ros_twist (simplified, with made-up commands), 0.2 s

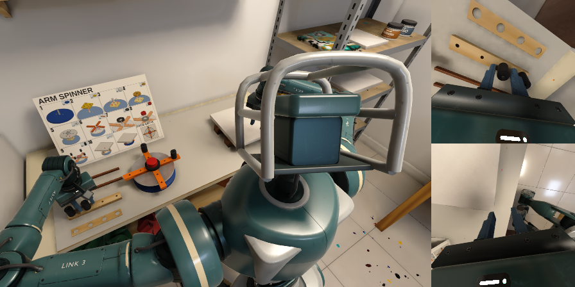R 390 -257 189, -1 0 -100, -92 -38 1, 34. L 438 431 46, 0 0 -100, -27 96 0, 32. Base. Camera -115 267 771, 59 -38 -71, -50 -87 5

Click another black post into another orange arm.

right_twist: {linear: {x: 0.000, y: 0.000, z: 0.000}, angular: {x: 0.00, y: 0.00, z: 0.00}}
right_gripper: {position: 0.034}
left_twist: {linear: {x: 0.000, y: 0.000, z: 0.000}, angular: {x: 0.00, y: 0.00, z: 0.00}}
left_gripper: {position: 0.015}
cmd_vel: {linear: {x: 0.000, y: 0.000}, angular: {z: 0.00}}
